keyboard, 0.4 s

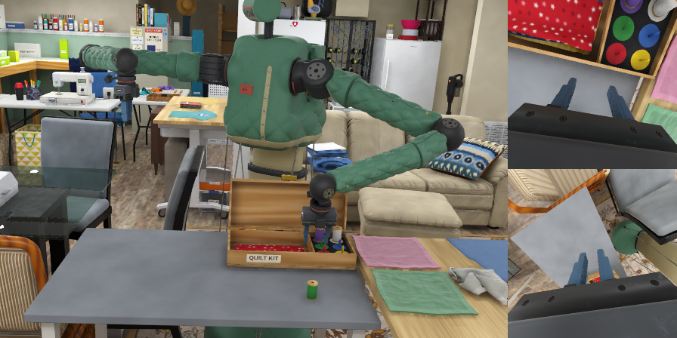R -455 363 1876, 0 100 0, 23 0 97, 20. L 243 704 1602, -1 98 21, 100 0 3, 58. Base. Camera 836, 1 28 96, 100 -5 0

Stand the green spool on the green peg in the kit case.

L> a16 f5 s76
